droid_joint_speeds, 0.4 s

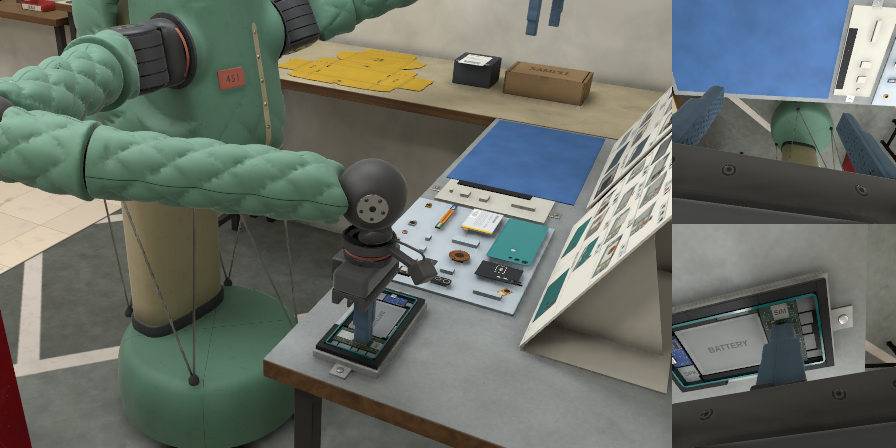R joints 100 62 -102 97 -86 85 25, 794 -448 30, 0 0 -100, 17 -99 0, 0. L joints 119 56 -95 106 -69 104 -128, 693 315 318, 0 0 -100, 0 -100 0, 110. Torso joints 489. Camera 1212 -1102 600, -52 72 -46, 80 60 3

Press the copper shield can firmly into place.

[-0.02, -0.01, 0.00, -0.02, -0.01, -0.02, -0.01, 1.00, -0.01, -0.01, 0.00, -0.01, 0.00, 0.00, -0.01, 0.00, -0.001]
